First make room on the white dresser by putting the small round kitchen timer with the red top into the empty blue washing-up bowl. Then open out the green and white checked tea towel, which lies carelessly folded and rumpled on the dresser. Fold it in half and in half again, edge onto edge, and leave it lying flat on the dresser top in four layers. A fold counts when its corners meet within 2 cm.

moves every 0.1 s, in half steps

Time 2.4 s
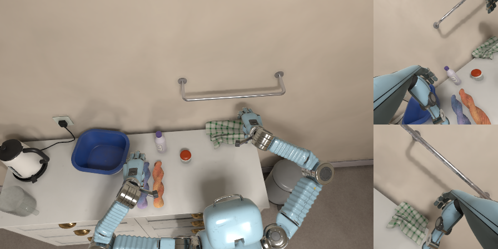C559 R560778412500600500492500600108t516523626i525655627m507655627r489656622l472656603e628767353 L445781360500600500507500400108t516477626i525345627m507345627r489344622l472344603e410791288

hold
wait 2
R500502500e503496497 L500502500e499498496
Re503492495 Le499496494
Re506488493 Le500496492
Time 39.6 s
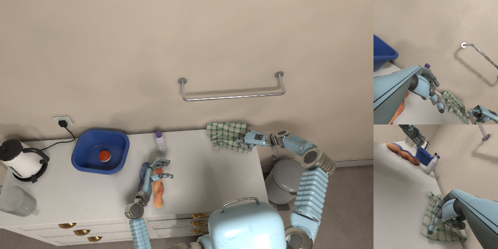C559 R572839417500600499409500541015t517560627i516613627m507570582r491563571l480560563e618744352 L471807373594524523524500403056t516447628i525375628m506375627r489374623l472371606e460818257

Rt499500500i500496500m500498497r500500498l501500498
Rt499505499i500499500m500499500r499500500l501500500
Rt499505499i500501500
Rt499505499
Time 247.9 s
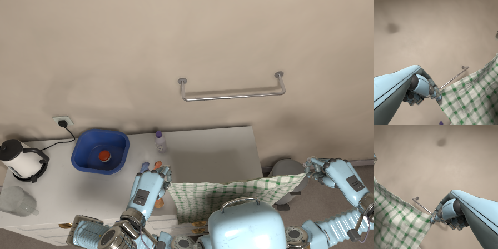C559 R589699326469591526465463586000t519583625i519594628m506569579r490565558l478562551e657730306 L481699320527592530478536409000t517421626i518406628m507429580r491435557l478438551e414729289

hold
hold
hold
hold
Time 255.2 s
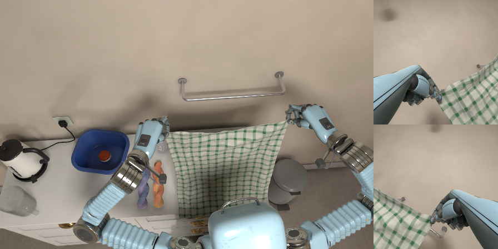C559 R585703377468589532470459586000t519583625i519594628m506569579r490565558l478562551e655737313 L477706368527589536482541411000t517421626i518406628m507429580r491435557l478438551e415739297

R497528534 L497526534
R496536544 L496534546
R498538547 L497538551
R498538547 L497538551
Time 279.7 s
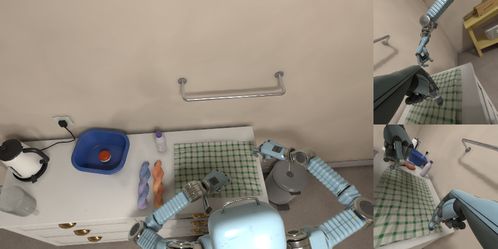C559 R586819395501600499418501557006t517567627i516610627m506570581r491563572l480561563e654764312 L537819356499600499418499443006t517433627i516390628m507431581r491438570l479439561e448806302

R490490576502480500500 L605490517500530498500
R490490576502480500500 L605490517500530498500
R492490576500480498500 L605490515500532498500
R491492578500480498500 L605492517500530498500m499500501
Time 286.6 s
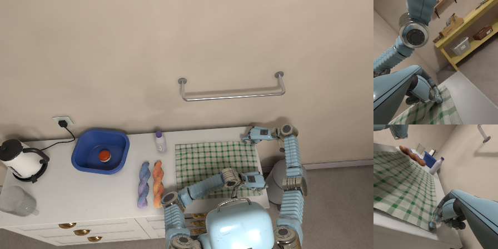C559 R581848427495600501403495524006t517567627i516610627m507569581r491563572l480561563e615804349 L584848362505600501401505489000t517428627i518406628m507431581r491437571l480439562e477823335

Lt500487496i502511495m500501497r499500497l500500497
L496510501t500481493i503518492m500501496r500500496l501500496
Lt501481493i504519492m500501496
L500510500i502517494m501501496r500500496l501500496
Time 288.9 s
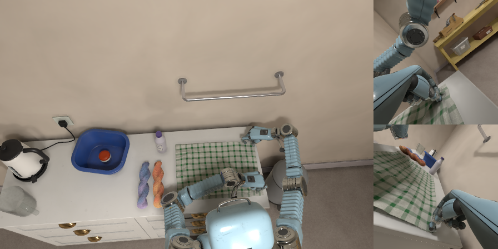C559 R581848427495600501403495524006t517567627i516610627m507569581r491563572l480561563e615804349 L583849362504600501401504489000t517423627i520409626m507428570r490435557l478438551e477823335

R500506500
R500506500
R500506500 Lm501501498
Rt499500500 L500510500
R502508500500500502500t499504501i500495500
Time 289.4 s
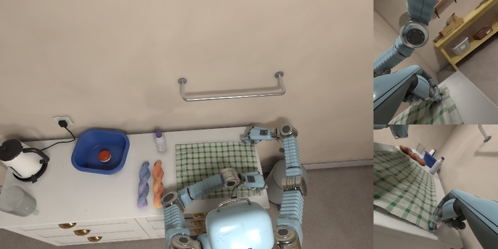C559 R581848427495600502403495524006t517568627i516610627m507569581r491563572l480561563e615804349 L583849362504600501401504489000t517423627i520409626m507428570r490435557l478438551e477823335

Rt499506500
R500508500i500495500 Lm500502498
Rt499503499i501495500
Ri501495500
Ri500495500
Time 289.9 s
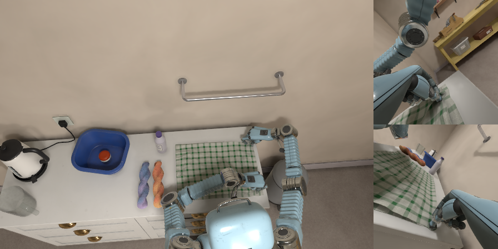C559 R581848428495600502403495524000t517572627i517604628m507569581r491563572l480561563e614804349 L583849362504600501401504489000t517423627i520409626m507429570r490435557l478438551e477823335

Ri500495500
Ri500495500
Rt499497502i501495500
Ri500494500
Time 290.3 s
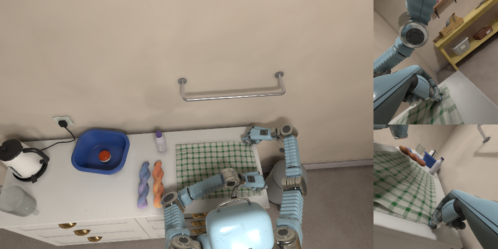C559 R581848428495600502403494524000t518575627i517602628m506567582r491563572l480561563e614804349 L583849362504600501401504489000t517423627i520409626m507429570r490435557l478438551e477823335

hold
R502512498i501494500
hold
Ri501494499
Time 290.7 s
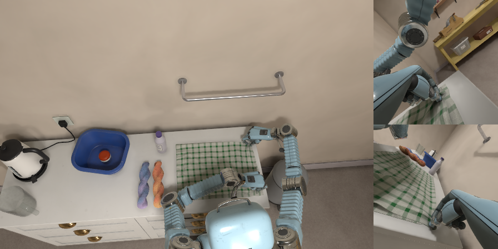C559 R580848428495600502403494524000t518573628i518597628m506568582r491563572l480561563e614804349 L583849362504600501401505489000t517423627i520409626m507429570r490435557l478438551e477823335

Ri500494499
R504512499t498497500i500494499
hold
R504510499500500500500i501495500
Rt498503499i501493499r500500499
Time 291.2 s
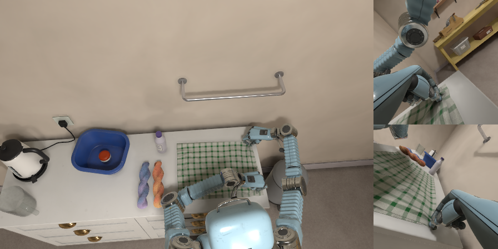C559 R580848428495600502403494524000t518572627i518594628m507568582r491563572l480561563e614804349 L583849362504600501401505489000t517423627i520409626m507429570r490435557l478438551e477823335

Rt499510496i502486496m500500497r500500497l500500497
R502512498t500517493i504480492m501499496r500499496l501500496
Rt500517492i504479491m501499496r499499496
Ri504480492m500499496r499500496l501500496
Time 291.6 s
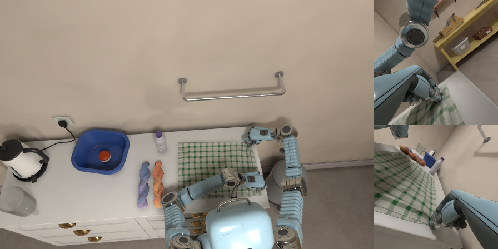C559 R581848428495600502403494524000t518575626i518591627m507568580r491562568l480561559e615804349 L584849362504600501401504489000t517423627i520409626m507429570r490435557l478438551e477823335

Rm500499496r500500496
R502510498m500499496r500500496l501500497
R502512498m500499496r500500496l500500497
Rm500499496r499500496l500500497
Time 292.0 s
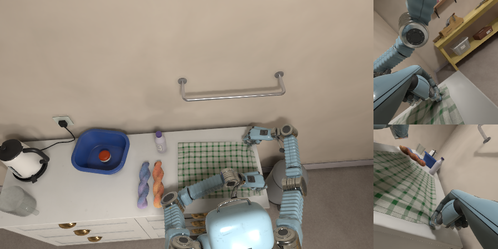C559 R581848428495600502403494524000t518575626i519590627m507568578r491562564l479561555e615804349 L584849362504600501401505489000t517423627i520409626m507429570r490435557l478438551e477823335

Rm500499496r499500496l500500497
Rm500499496r499501497l500501497
Rm500499496
Rm500499496r500502499l500501498
Rm500499496r500502499
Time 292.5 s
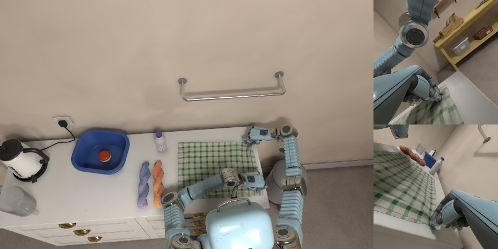C559 R581848428495600502403494524000t518575626i519590627m507568574r490562559l478562552e615804349 L584849362504600501401505489000t517423627i520409626m507429570r490435557l478438551e477823335

Rm500500496
Rm500500496r499502499
Rm500500496
Rm500500496
hold
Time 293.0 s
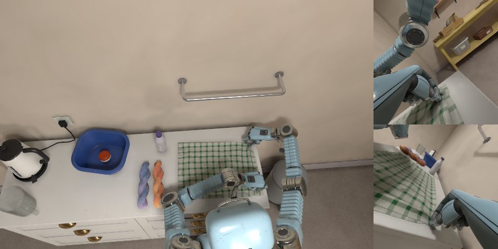C559 R581848428495600502403494524000t518575626i519590627m507568569r490564558l478562551e615804349 L584849362504600501401505489000t517423627i520409626m507429570r490435557l478438551e477823335

Rm500501498
hold
Rm500500499
hold
L498504500
L496494499
L496484499
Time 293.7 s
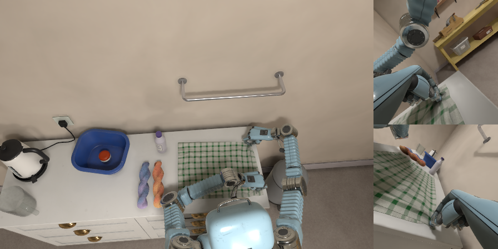C559 R581848428495600502403494524000t518575626i519590627m507569567r490564558l478562551e615804349 L583848362504600501401504489000t517423627i520409626m507429570r490435557l478438551e476823335

L498476500
L498480500
hold
hold
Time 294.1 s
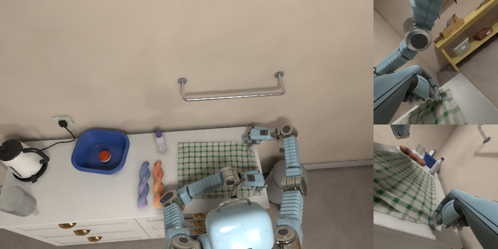C559 R581848428495600502403494524000t518575626i519590627m507569567r490564558l478562551e615804349 L583844362504600501401504489000t517423627i520409626m507429570r490435557l478438551e476822337

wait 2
L502500500t501484494i502516494
L504502501500500502500t500492497i500505498m500502501r500500502l501500502
Lt499503500i498488501m500503507r500501509l502501508
L502504502500500502500t499510500i497479501m500501507r500501508l502502510
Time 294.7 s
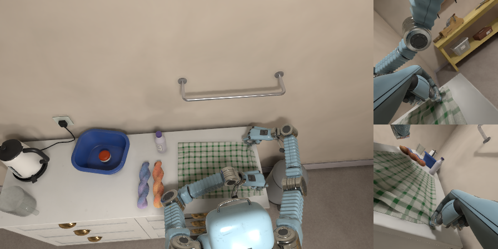C559 R581848428495600502403494524000t518575626i519590627m507569567r490564558l478562551e615804349 L583845362503600501401504489000t517424627i518404627m507430573r491436563l479439556e477821337

R500512498 L502504502499500504500t500511500i497478501m500503509r500501510l501501507
L503504503t500506500i499488500m500501506l501501504
L504504501500500502500t500505501i500497500m500500504r500501504l501500502
L502502500500500502500t500501500m500499502r500500502
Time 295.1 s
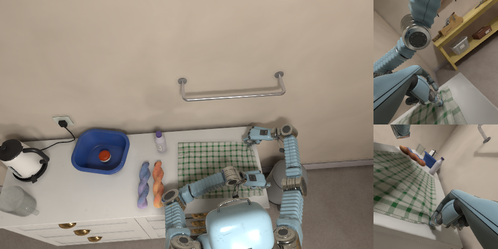C559 R581848428495600502403494524000t518575626i519590627m507569567r490564558l478562551e615804349 L584845362501600500401501489011t516436629i516387627m507431581r491437570l479440562e478821338

L502502502t500499499
L503502503500500502500t500498498
Lt500498499
R502512498 Lt499498499
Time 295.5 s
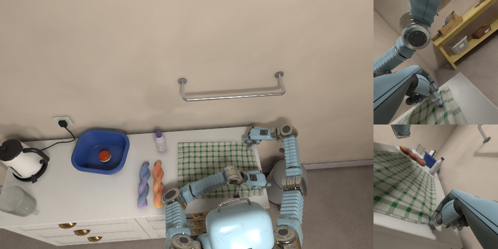C559 R581848428495600502403494524000t518575626i519590627m507569567r490564558l478562551e615804349 L584846362500600500401500489011t517436627i516388627m507430581r491437571l479440563e479820338

hold
hold
L502506500500500502500
L504510499499500506500
L504510499499500506500
